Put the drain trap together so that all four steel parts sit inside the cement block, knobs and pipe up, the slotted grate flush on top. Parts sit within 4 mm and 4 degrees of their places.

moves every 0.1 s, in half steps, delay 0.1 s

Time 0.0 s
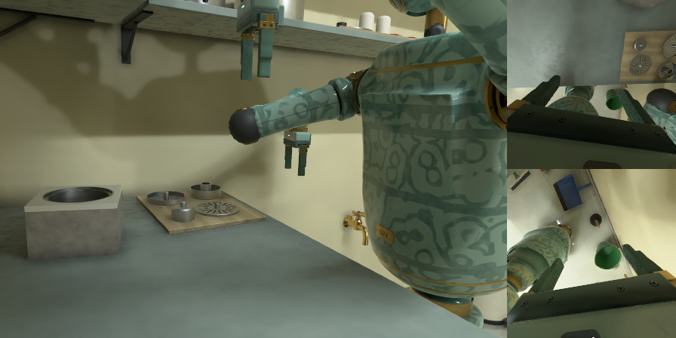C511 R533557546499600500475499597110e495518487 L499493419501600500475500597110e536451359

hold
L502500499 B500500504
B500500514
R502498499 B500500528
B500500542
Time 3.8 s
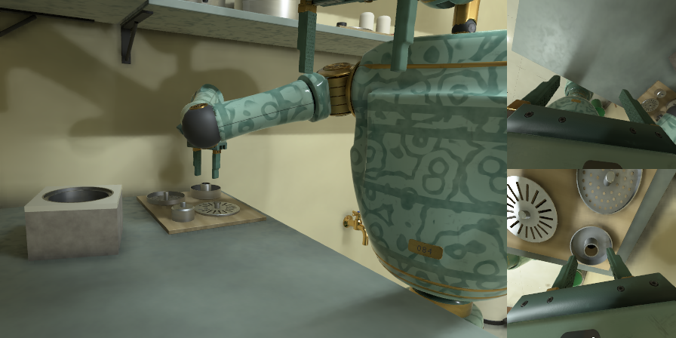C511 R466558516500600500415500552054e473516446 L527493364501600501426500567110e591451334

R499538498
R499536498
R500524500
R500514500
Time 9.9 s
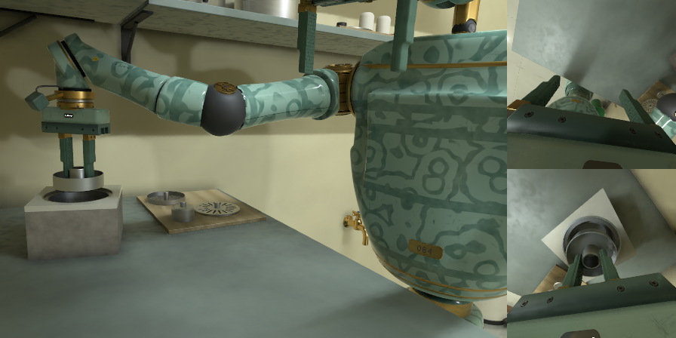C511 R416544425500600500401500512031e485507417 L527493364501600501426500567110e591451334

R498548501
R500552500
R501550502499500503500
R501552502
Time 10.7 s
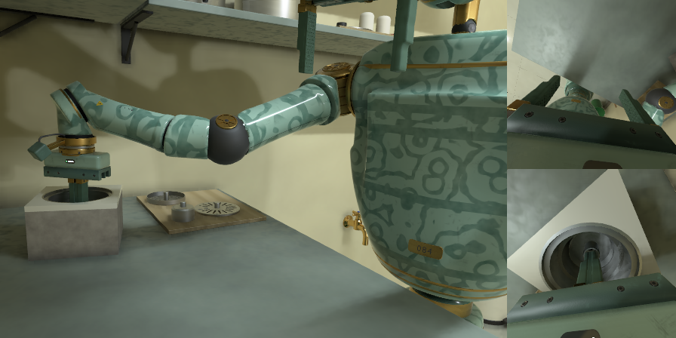C511 R416564425500600500401500511000e487520420 L527493364501600501426500567110e591451334

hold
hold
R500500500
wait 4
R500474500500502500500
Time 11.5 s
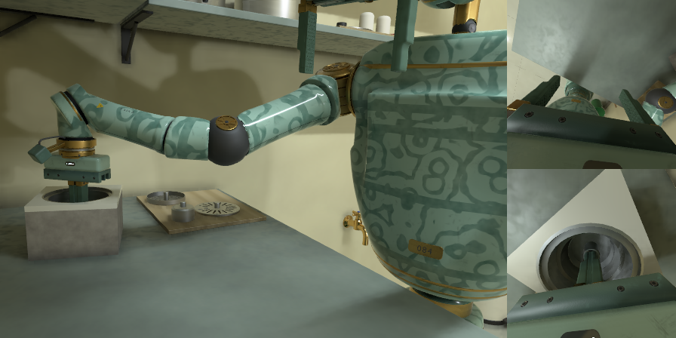C511 R416564425500600500401500512000e487520420 L527493364501600501426500567110e591451334

R501444502500504500538
R504414504500504500500
R514404511500504500500
R539426532500506500500
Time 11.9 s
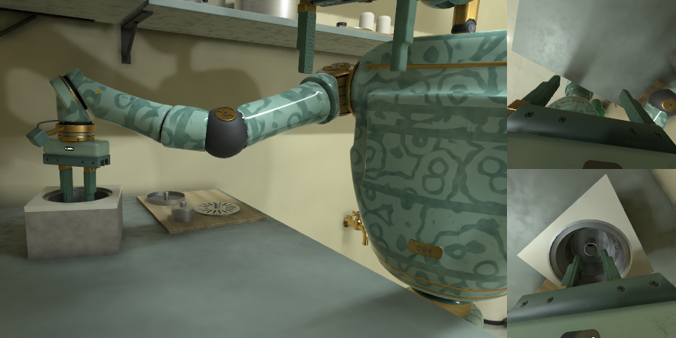C511 R416552425499600500401499514038e486512417 L527493364501600501426500567110e591451334

R566462556
R584490569501504497500
R593504574501506497500
R594510576501506497500
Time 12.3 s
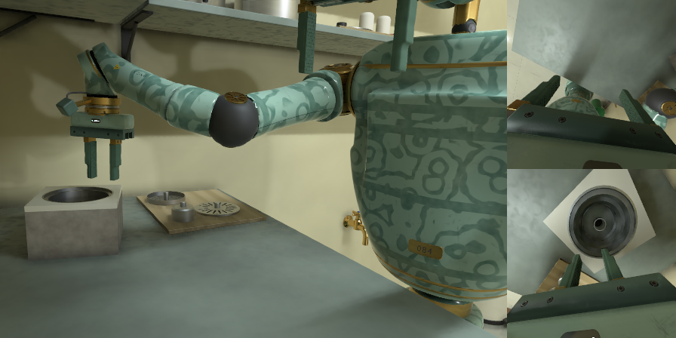C511 R429544437498600499402498517038e493510408 L527493364501600501426500567110e591451334

R592512577503504496500
R592512577503504496500
R591518575501504497500
R577530564501506497500
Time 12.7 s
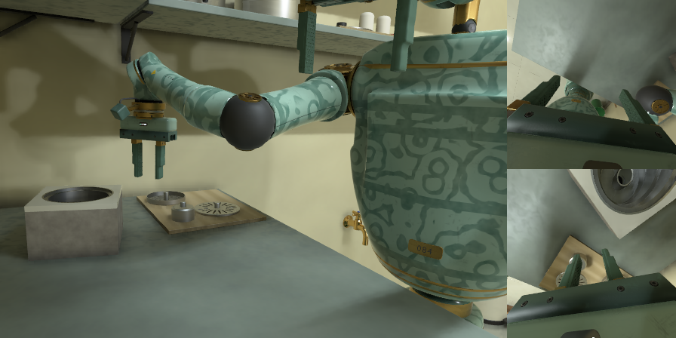C511 R447546452498600499402498521038e498510404 L527493364501600501426500567110e591451334

R563544553
R539548534501504497500
R520544517501504497500
R508526507
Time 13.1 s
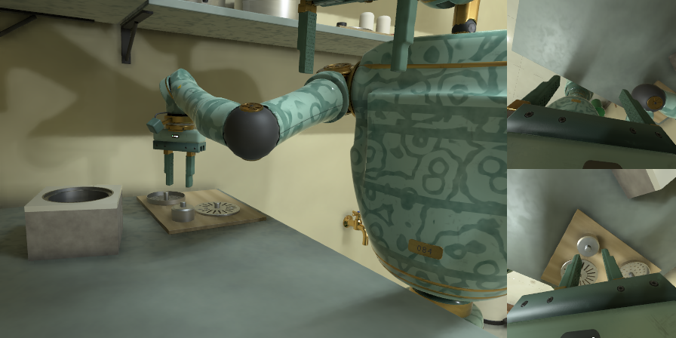C511 R458555461499600499403499524038e499517406 L527493364501600501426500567110e591451334

R504510503
hold
hold
R501516497
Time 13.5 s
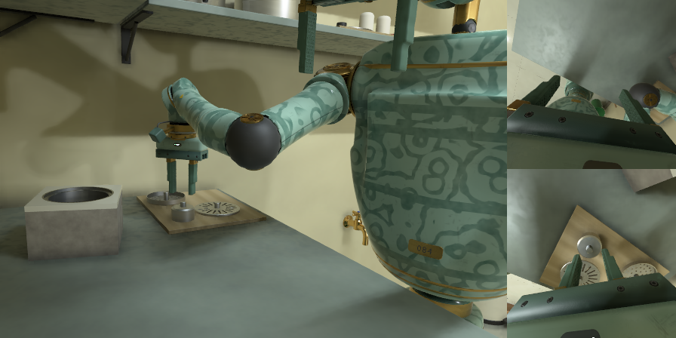C511 R459557462500600500403500525038e500519406 L527493364501600501426500567110e591451334

R504534494
R504534496500502500500
R504524498
R502512499
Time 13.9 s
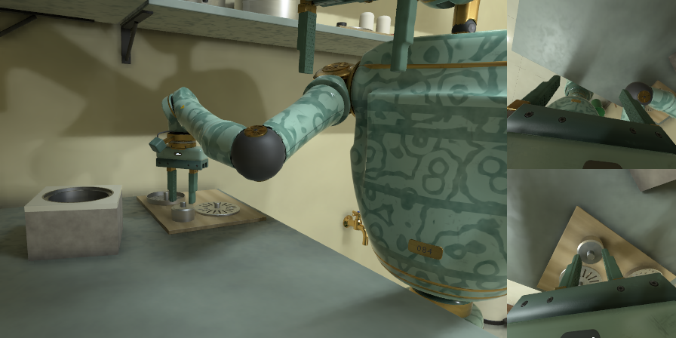C511 R459564461500600500403500525038e502525406 L527493364501600501426500567110e591451334

hold
hold
R501500502501500502462
hold
hold
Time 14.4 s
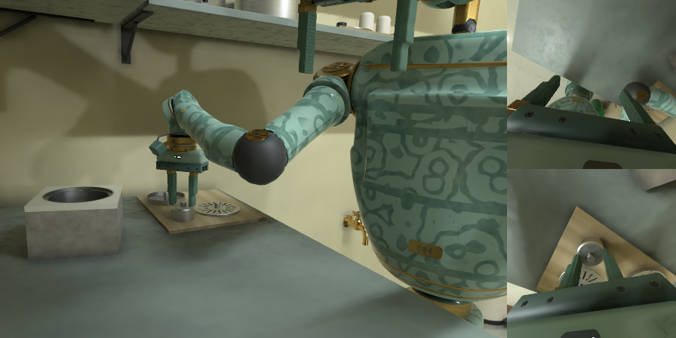C511 R459564461500600500403499525014e503526407 L527493364501600501426500567110e591451334

R500498500
hold
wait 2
R500474500499498498500
R499448498499496498500
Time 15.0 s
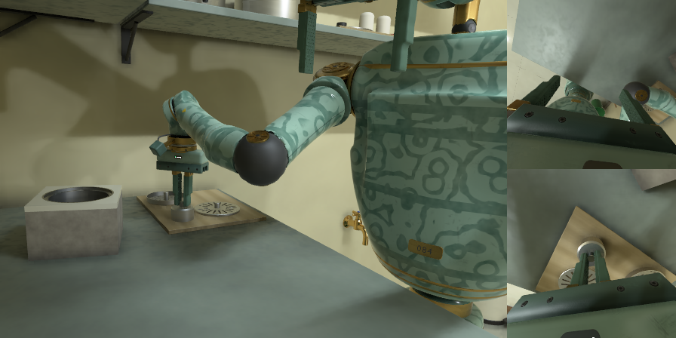C511 R459564461499600500403499525012e503526407 L527493364501600501426500567110e591451334

R492424493500494500500
R483412484500494500500
R464412469500494500500
R447426457500496500500
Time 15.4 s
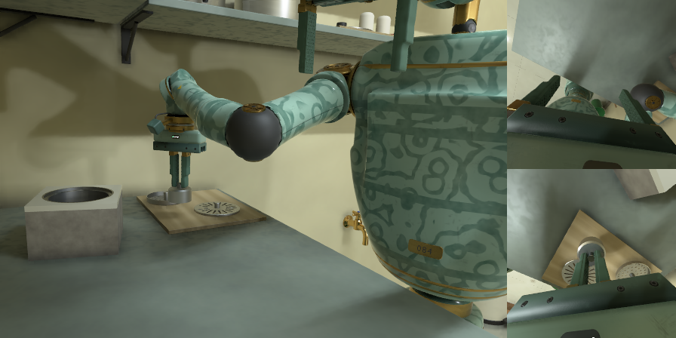C511 R456548458500600500402500522012e498508403 L527493364501600501426500567110e591451334

R433446447500496500500
R424464438500496500500
R418478434498494501500
R417488432
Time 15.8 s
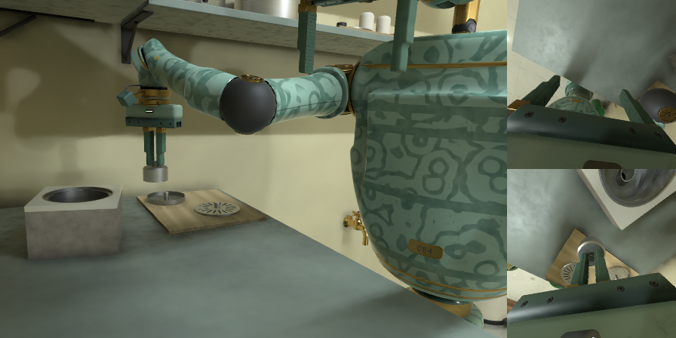C511 R444538448501600501402500519012e496503404 L527493364501600501426500567110e591451334

R417492432499496503500
R418494434499494503500
R424496438
R435498446496496502500
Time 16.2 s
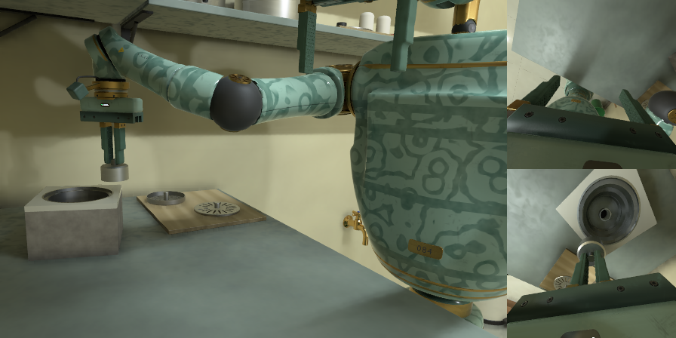C511 R425536432501600501401501514012e488503412 L527493364501600501426500567110e591451334

R453508461496494502500
R470516475
R485514488
hold
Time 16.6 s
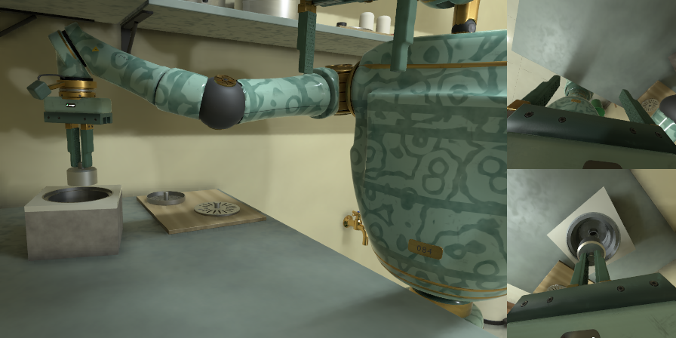C511 R416538425501600500401501512012e484504418 L527493364501600501426500567110e591451334

hold
R502500499500498500500
hold
hold
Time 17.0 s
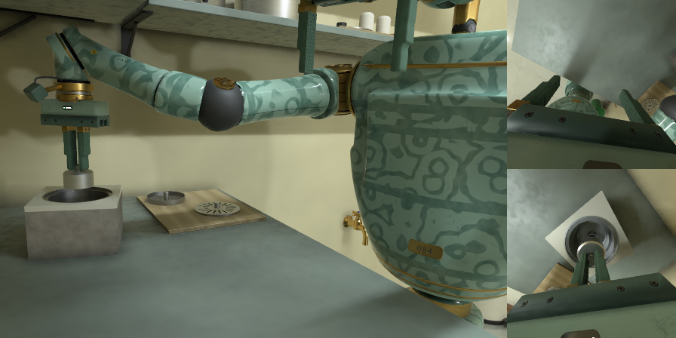C511 R416538425501600500401501511012e484504418 L527493364501600501426500567110e591451334

R501514502
R501532502
R501546502
R501552502501500502500
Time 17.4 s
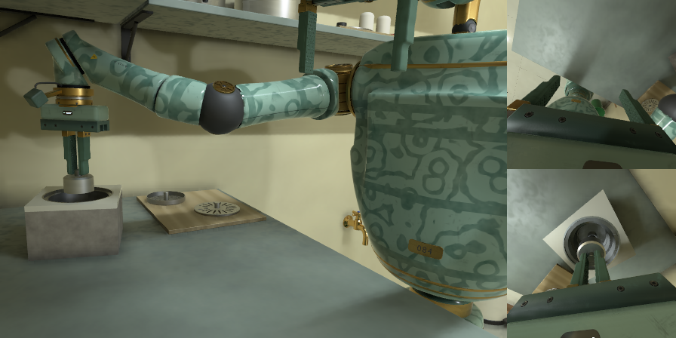C511 R416543425501600500401501511012e484508418 L527493364501600501426500567110e591451334

R501556502
R500556500
R500554500
R501548502
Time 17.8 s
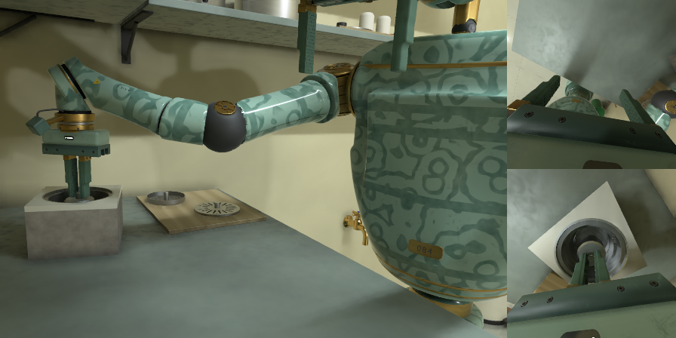C511 R416553425501600500401501511012e485515419 L527493364501600501426500567110e591451334

R501536502
R500524500
R500512500
hold
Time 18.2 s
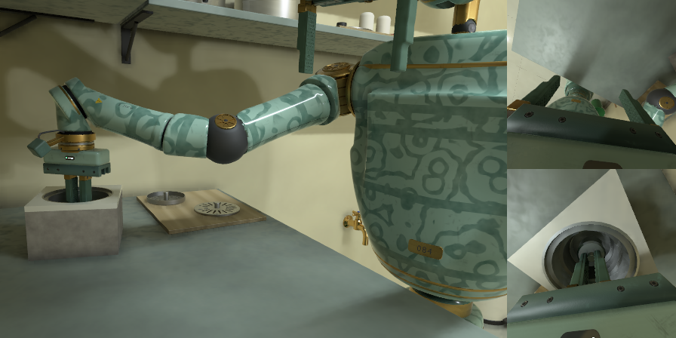C511 R416562425501600500401501511012e486520421 L527493364501600501426500567110e591451334

hold
hold
R502498499498500501526
hold
R501498502500500500500
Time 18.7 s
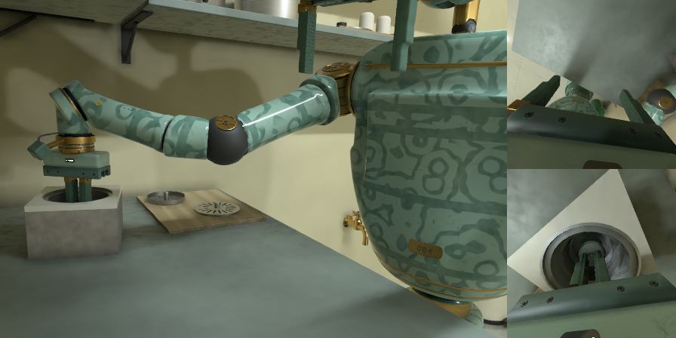C511 R416562425500600499401500511033e486520421 L527493364501600501426500567110e591451334

R501498502
hold
hold
R502474499500504500500
